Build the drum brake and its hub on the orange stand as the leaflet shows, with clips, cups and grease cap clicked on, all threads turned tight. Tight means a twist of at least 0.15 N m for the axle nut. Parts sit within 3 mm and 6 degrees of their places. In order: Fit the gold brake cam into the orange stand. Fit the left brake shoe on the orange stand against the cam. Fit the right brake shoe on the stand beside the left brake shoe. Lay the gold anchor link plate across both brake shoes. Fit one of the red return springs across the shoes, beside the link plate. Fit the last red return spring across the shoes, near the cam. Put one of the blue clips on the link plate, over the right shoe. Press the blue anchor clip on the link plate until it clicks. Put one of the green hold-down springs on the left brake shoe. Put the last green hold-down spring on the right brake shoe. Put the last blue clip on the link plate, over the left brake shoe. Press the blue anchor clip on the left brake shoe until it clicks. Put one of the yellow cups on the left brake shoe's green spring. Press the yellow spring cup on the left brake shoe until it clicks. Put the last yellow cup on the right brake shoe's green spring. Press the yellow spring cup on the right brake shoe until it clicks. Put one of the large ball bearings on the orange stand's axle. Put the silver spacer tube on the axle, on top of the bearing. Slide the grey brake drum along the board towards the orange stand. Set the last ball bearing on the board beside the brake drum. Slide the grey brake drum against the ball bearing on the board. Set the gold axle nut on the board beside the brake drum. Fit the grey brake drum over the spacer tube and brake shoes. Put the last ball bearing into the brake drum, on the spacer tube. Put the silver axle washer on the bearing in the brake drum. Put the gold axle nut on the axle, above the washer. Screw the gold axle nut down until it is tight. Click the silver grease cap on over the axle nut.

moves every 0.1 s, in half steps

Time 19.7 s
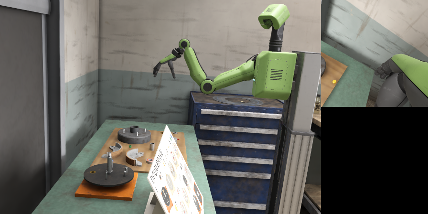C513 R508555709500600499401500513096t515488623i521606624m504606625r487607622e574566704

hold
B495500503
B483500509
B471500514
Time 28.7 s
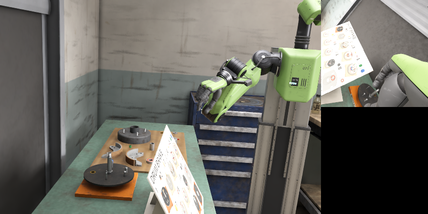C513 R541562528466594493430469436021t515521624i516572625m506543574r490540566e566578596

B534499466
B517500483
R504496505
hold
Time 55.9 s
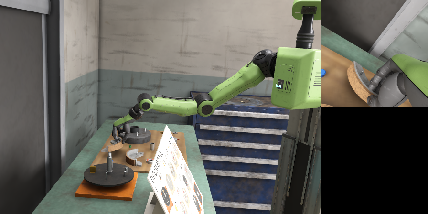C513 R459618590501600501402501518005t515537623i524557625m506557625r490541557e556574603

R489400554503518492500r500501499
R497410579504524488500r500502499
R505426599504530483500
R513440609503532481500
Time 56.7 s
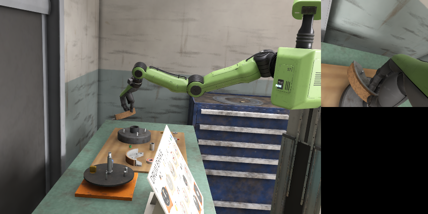C513 R466592633526597498423522561005t515537623i524556625m506557625r490543556e546554618

R549474614499540481500
R556476614499540481500
R562478609496542480500
R570480606496542480500
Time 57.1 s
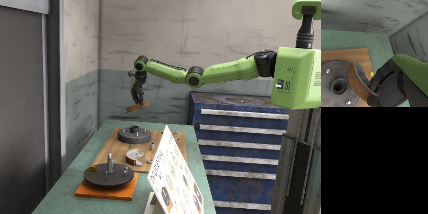C513 R479586657537592485450533580005t515537623i524556625m506557625r490543556e546544629

R576482601495542481500
R582484594495544481500
R589486590492546480500
R593486584492546480500
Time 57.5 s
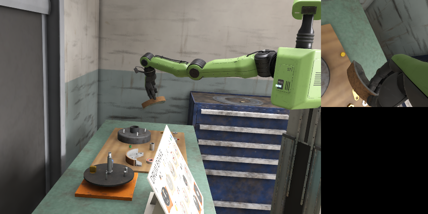C513 R497583677542584466485543589005t515537623i524556625m506557625r490543556e548536641

R599488577490546480500
R601490570490544480500
R587492552491538482500
R567494534492528486500
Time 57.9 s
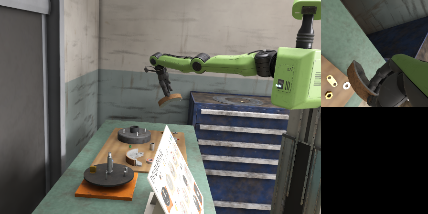C513 R517581690539575447518550585005t515537623i524556625m506557625r490543556e554528651

R536496516495514493500
R512498504
hold
R499498498502500499500
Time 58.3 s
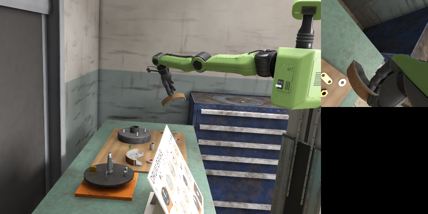C513 R520581691538574445523551583005t515537623i524556625m506557625r490543556e555527653

hold
hold
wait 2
R502496499
R502484499e500486500
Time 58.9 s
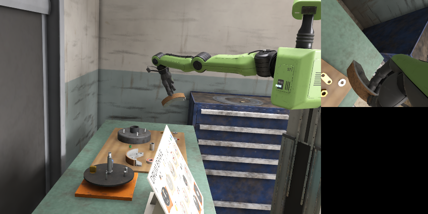C513 R520580691539574445523550583005t515537623i524556625m506557625r490543556e555527653

R502468499e500468500
R502456499e500458500
R501448497e501458502
R501448497e501458502
